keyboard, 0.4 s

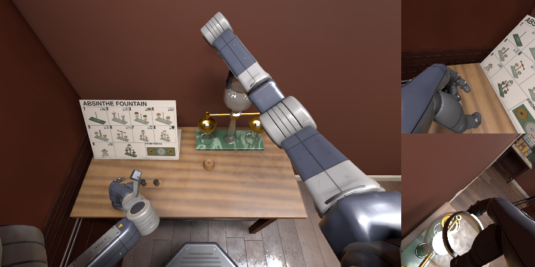R 149 449 553, 0 100 0, 97 0 23, 84, tips 15 -1 125, 24 98 126, 6 98 125, -10 43 56, -22 42 51. L -262 660 266, 1 71 71, 100 0 0, 26, tips 15 -18 124, 15 -75 126, 6 -44 74, -10 -40 66, -22 -39 60. Base. Head 0 54. Camera 835, 0 81 59, 100 0 0

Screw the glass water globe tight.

R> r1 q5 z8 thumb 0 -11 -1 index 0 6 0 middle 0 9 0 L> x1
